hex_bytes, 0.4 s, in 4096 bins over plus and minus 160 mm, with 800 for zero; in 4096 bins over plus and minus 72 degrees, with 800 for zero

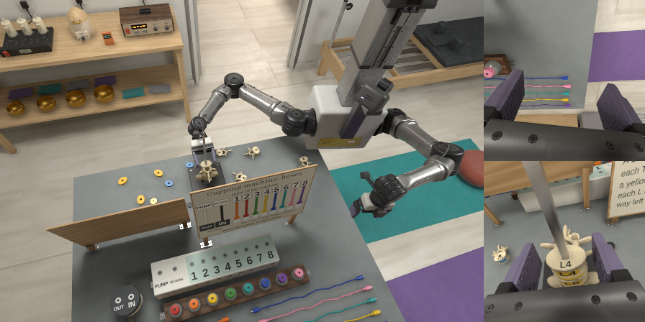R -97 1098 700, 27 24 -93, -96 1 -28, 65. L 503 975 432, 0 100 0, 100 0 6, 94. Base. Camera 1258, 5 84 54, 100 -5 0

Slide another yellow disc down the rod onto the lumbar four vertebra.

7C786468F8008008004DA800800800800800800000800800800
